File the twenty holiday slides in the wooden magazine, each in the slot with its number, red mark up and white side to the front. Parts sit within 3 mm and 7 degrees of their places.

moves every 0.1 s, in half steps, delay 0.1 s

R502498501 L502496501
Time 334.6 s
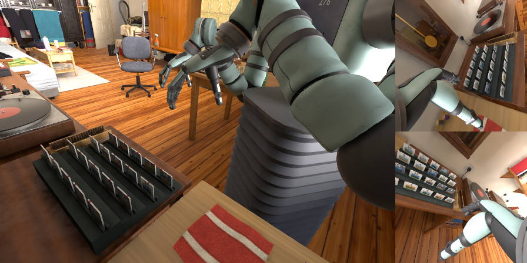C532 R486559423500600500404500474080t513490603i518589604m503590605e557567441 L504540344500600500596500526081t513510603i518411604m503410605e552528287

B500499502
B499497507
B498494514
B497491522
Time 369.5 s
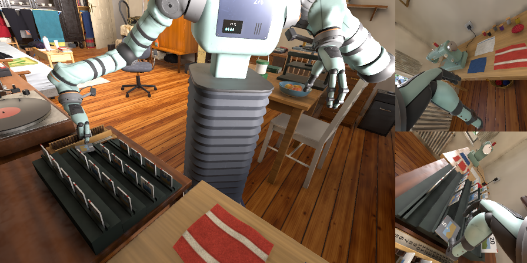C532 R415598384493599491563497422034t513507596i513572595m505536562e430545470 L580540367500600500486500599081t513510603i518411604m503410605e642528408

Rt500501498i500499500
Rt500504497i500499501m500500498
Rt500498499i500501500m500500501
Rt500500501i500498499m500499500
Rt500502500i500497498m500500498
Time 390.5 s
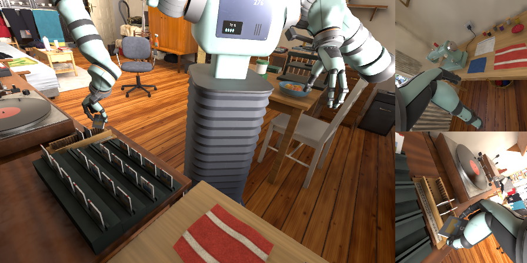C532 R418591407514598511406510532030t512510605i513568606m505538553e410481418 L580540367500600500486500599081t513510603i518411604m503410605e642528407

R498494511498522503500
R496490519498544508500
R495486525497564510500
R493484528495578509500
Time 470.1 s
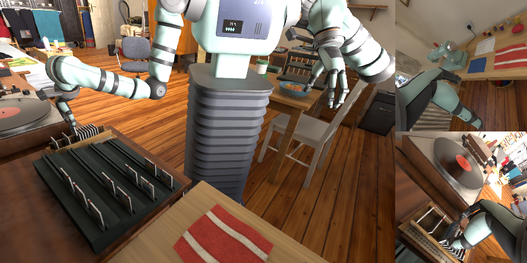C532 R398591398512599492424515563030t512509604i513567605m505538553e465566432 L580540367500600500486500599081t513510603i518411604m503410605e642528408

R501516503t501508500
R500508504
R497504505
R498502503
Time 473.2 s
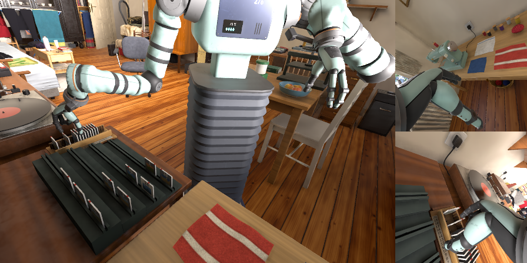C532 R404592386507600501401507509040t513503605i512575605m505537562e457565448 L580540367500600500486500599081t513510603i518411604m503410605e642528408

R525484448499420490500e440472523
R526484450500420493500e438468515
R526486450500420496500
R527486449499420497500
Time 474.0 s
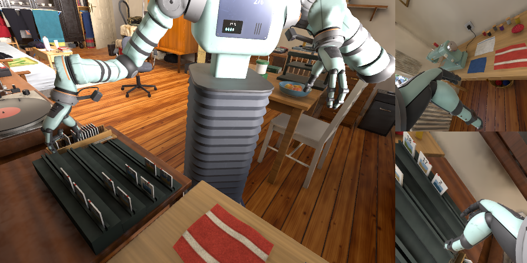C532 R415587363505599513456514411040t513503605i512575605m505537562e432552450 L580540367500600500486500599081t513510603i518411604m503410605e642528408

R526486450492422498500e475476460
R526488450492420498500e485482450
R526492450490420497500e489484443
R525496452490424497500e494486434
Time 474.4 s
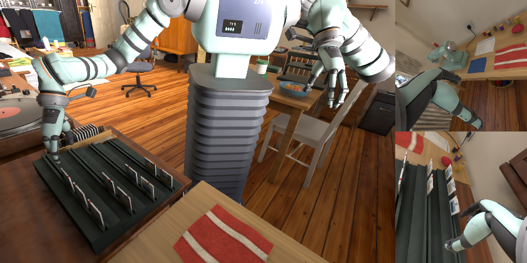C532 R421585352498599510516510402040t513503605i512575605m505537562e426547441 L580540367500600500486500599081t513510603i518411604m503410605e642528408

R524498454491428495500e502488428
R522498462491438495500
R517498471493450496500
R511496481497466498500
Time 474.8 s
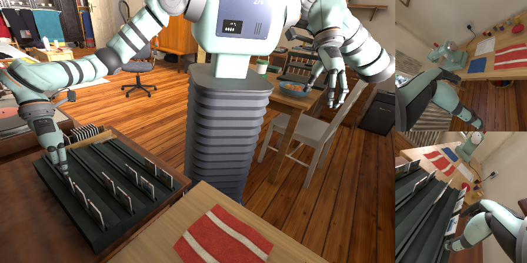C532 R426586341498600502565503424040t513503605i512575605m505537562e426544427 L580540367500600500486500599081t513510603i518411604m503410605e642528408

R508496491497480498500
R504498498498490499500
hold
R502496501
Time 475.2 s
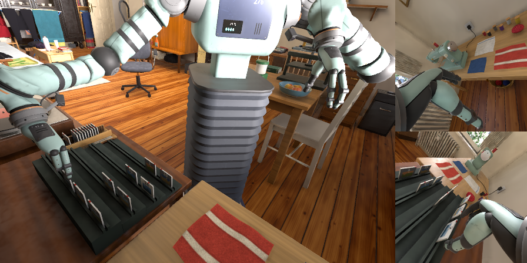C532 R428586338500600500578500437040t513503605i512575605m505537562e427542420 L580540367500600500486500599081t513510603i518411604m503410605e642528408

hold
hold
hold
R502508504t500504500i500495500
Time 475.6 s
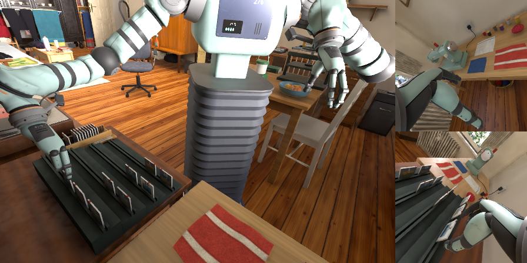C532 R428586338500600500578500437040t513503605i512575605m505537562e427542420 L580540367500600500486500599081t513510603i518411604m503410605e642528408

R504520505t500510500
R502520504
R501512503t500503500i500495500
R502504501t500497500i500499500
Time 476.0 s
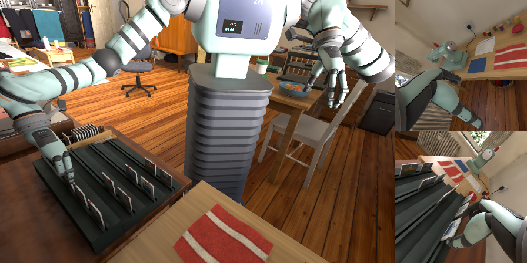C532 R428590338500600500578500437031t513510605i512571605m505537562e429543420 L580540367500600500486500599081t513510603i518411604m503410605e642528408

Rt500501500i501495500m500500499
Rt501507499i501492499m500500497
hold
Rt501509499i501491499m500500497
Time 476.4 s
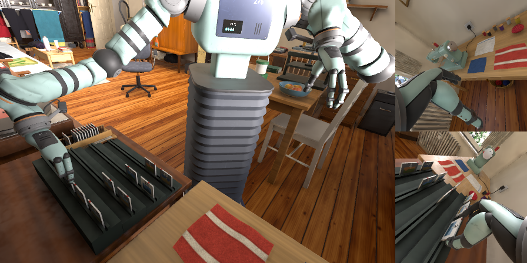C532 R428591338500600500578500437031t513509605i513568605m505537560e429544419 L580540367500600500486500599081t513510603i518411604m503410605e642528408

R502494504t500509499m500500497
R502488504
R501480503m500500497
R501470503
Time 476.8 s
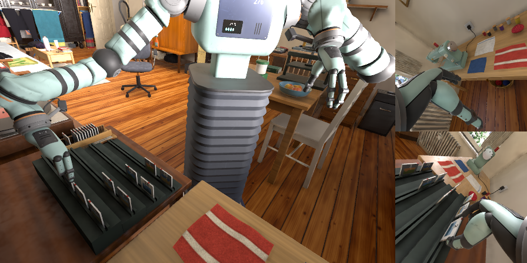C532 R428590338500600500578500437030t513510604i513568605m505537557e429543420 L580540367500600500486500599081t513510603i518411604m503410605e642528408

R501464505
R498474527m500500498
R492486553502500501500
R488494576502500504500
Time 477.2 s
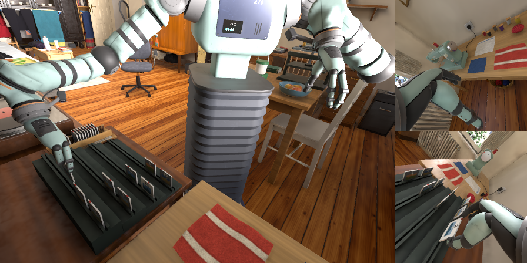C532 R428584342499600500578501437030t513510604i513568605m505537555e426542423 L580540367500600500486500599081t513510603i518411604m503410605e642528408

R488496590504500505500t501509500m500501498e484504581
R488496597505500503500e489502584
R488496597505500503500
R487498594504498505500
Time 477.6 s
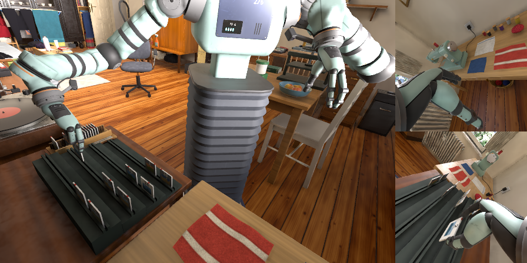C532 R424584364496600503577505437030t513510605i513568605m505538553e421542446 L580540367500600500486500599081t513510603i518411604m503410605e642528408

R487500594504498505500
R486500596505500503500
R486500596505500503500e510488582
R486500596504500505500e517490579
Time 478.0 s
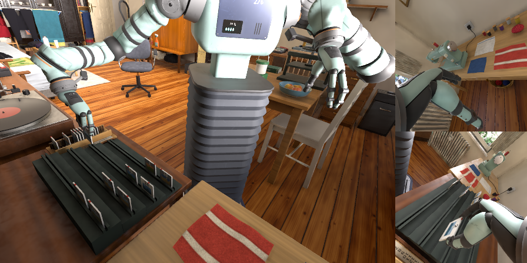C532 R420584385492600506577510437030t513510605i513568605m505538553e422539465 L580540367500600500486500599081t513510603i518411604m503410605e642528408

R486502596504500505500e520486578
R487502594505500503500e522482575
R490502589505500503500e523480569
R491502576e523484557
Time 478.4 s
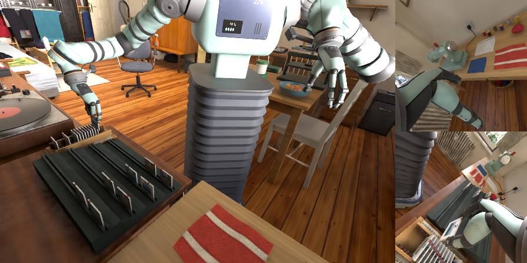C532 R417585403490599508577513437030t513510605i513568605m505538553e426536478 L580540367500600500486500599081t513510603i518411604m503410605e642528408

R491502560503500502500e520488541
R495500541
R498498524
R500498512502500501500
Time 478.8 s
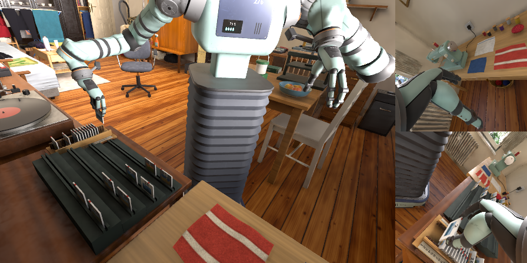C532 R416586415488599510577515438030t513510605i513568605m505538553e430534488 L580540367500600500486500599081t513510603i518411604m503410605e642528408

hold
hold
hold
hold
R499516502499500502500
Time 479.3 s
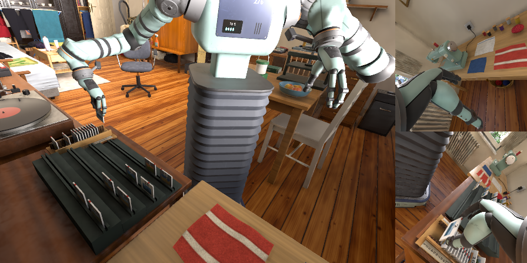C532 R415586416488599510577516438030t513510605i513568605m505538553e430533489 L580540367500600500486500599081t513510603i518411604m503410605e642528408

R499534502498502503500
R502532501
R502522501499500502500
R503514499
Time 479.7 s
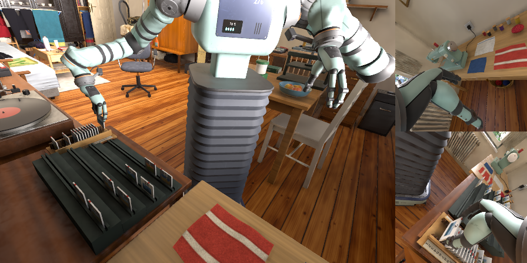C532 R415593416487599510576516437030t513510605i513568605m505538553e433537488 L580540367500600500486500599081t513510603i518411604m503410605e642528408

R503508499
R503504499
R504504500
R504502500498500499500
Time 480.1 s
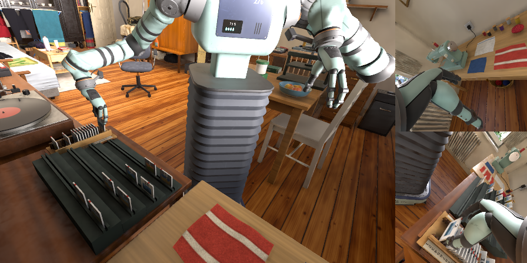C532 R415595415486599509576517437030t513510605i513568605m505538553e434538487 L580540367500600500486500599081t513510603i518411604m503410605e642528408

R503500499494500494500
R498502503492500491500
R494504506491500488500
R494508506490500490500
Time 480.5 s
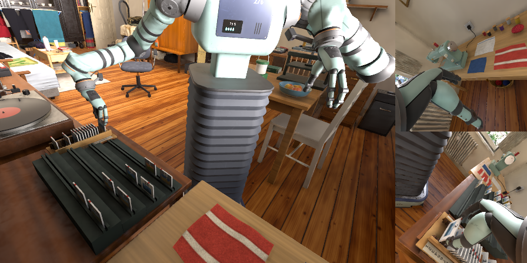C532 R415596416491599505577510437031t513509605i513567605m505538553e435539487 L580540367500600500486500599081t513510603i518411604m503410605e642528408

R494514506492500493500
R497516505496500495500
R498516503498500496500
R501510503
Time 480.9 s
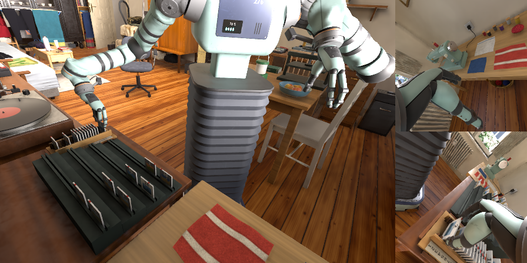C532 R414601416498600500577502436031t513510605i513568605m505538553e437542486 L580540367500600500486500599081t513510603i518411604m503410605e642528408

Re506508497
R502496501500500500500
hold
Rt501507500i500494500
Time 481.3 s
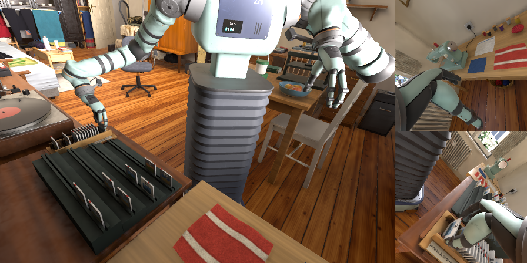C532 R414601416498600500577501436030t513510605i513568605m505538553e437543486 L580540367500600500486500599081t513510603i518411604m503410605e642528408

R499498502t500502500i500498500
Rt500499500i500501500
Rt500498500i500501500
R502494501t500498500i500501500
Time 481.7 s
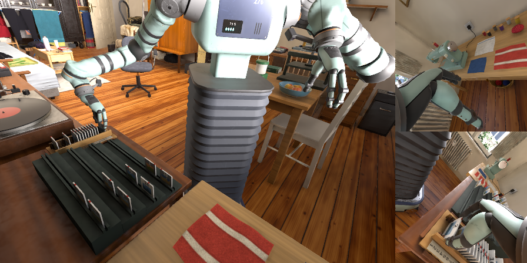C532 R414601416498600500577501436033t513508605i513569605m505538553e437543485 L580540367500600500486500599081t513510603i518411604m503410605e642528408

R502488501t500497500i500502500
R502482501t500495500i500505500m500500501
R502474501t500496500m500499505
R505470499
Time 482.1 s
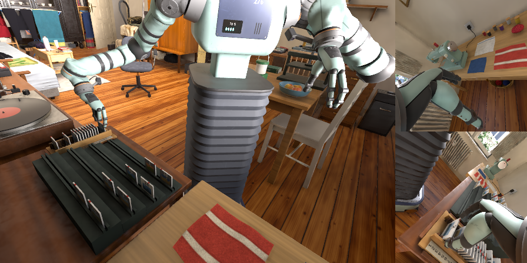C532 R414599416498600500577502436037t513505605i513573605m505538553e437542486 L580540367500600500486500599081t513510603i518411604m503410605e642528408

R521476484m500500505
R540484467m500500505
R556488451
R568488442m500499504e505524475
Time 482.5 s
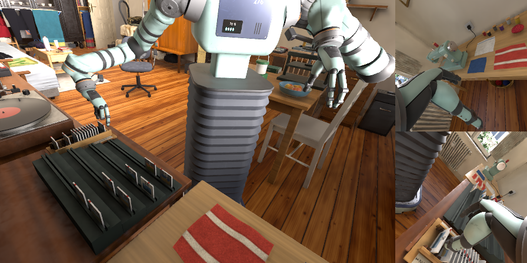C532 R422595410498600500577502436040t513503605i513574605m505537560e436541486 L580540367500600500486500599081t513510603i518411604m503410605e642528408

R573490438499500497500e506528469
R573492438e504526465
R572494440e504526461
R572496440e506528457
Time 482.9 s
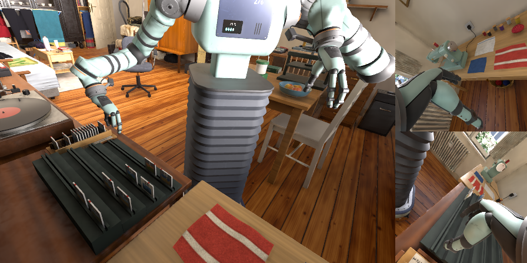C532 R436593397498600500577501436040t513503605i513574605m505536562e437546480 L580540367500600500486500599081t513510603i518411604m503410605e642528408

R572496440e507530451
R572498440e512532447
R573500438e517532443
R572502440499498497500e520530440
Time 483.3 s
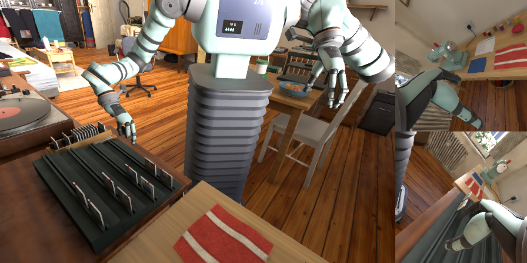C532 R452594383499600500577501436040t513503605i513574605m505536562e438553469 L580540367500600500486500599081t513510603i518411604m503410605e642528408

R571504441
R567506444
R556506454
R544504463
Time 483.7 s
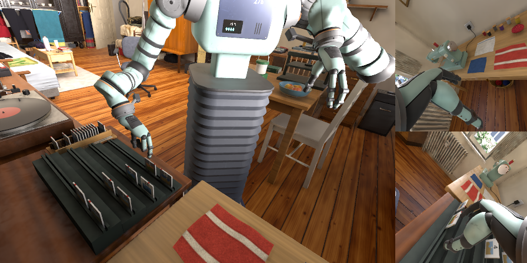C532 R467596370500600501578501437040t513503605i513574605m505536562e443559456 L580540367500600500486500599081t513510603i518411604m503410605e642528408

R530502476
R519500488
R509498496e513506494
hold
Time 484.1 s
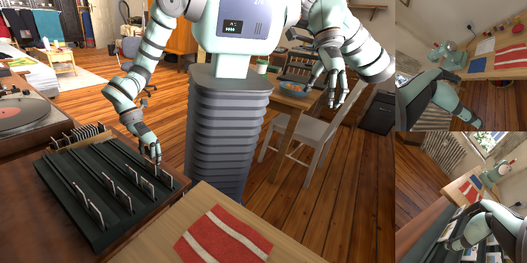C532 R473597365500600500578500437040t513503605i513574605m505536562e446561449 L580540367500600500486500599081t513510603i518411604m503410605e642528408

hold
hold
hold
R499510502t500504500i500494500
R498520503t500509500
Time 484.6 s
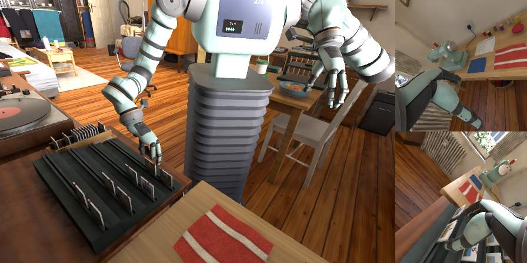C532 R473597365500600500578500437039t513503605i513574605m505536562e447561449 L580540367500600500486500599081t513510603i518411604m503410605e642528408

R500518504t500510500
R501512503t500502500i500495500
R501506503t500498500i500498500
Rt500501500i500493500m500500499
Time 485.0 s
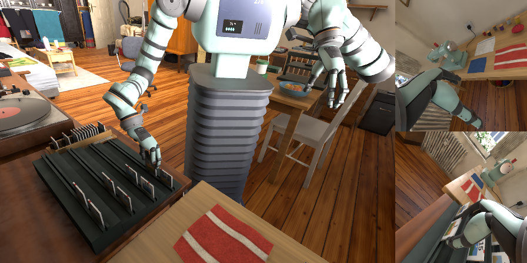C532 R473601365500600500578500437031t513509605i513569605m505536562e449562450 L580540367500600500486500599081t513510603i518411604m503410605e642528408

Rt500507499i500492499m500500497
Rt500507499
Rt500508499i501492499m500500497
R500496500t500509499i501491499m500500497
R500490500
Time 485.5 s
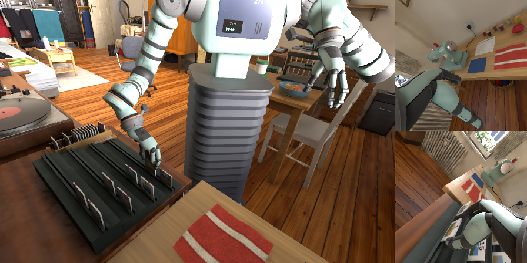C532 R473601365500600500578500437030t513508604i513567605m505536559e449562450 L580540367500600500486500599081t513510603i518411604m503410605e642528408

R501480503m500500497
R501470503
R497464505
R479470520m500500498e480490514
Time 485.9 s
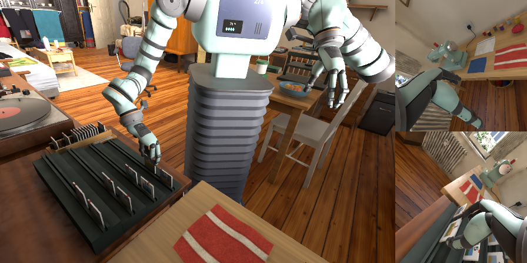C532 R472596366500600500578500437030t513509604i513567605m505536556e446561450 L580540367500600500486500599081t513510603i518411604m503410605e642528408

R458480541502500501500e476486534
R440482560504500505500e468476551
R427482571504500505500m500501498e464466562
R423482573504500505500e467462566
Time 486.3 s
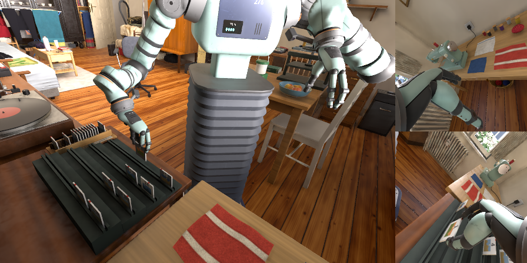C532 R462592375498600502578503437030t513509604i513567605m505536554e442558457 L580540367500600500486500599081t513510603i518411604m503410605e642528408

R423484573504500505500e470460564
R423486573506500506500e476458562
R423486573506500506500e481458561
R423486573505500507500e485458558
